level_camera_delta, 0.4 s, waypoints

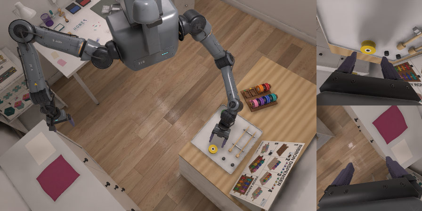R -648 1122 432, -5 99 -16, -94 -11 -33, 94. L 253 1391 390, -25 81 -52, 88 -2 -47, 72. Base. Camera 1472, -8 90 43, 100 9 0

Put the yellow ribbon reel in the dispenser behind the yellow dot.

R500500500500500500500 L486509484499499504500 B500500500
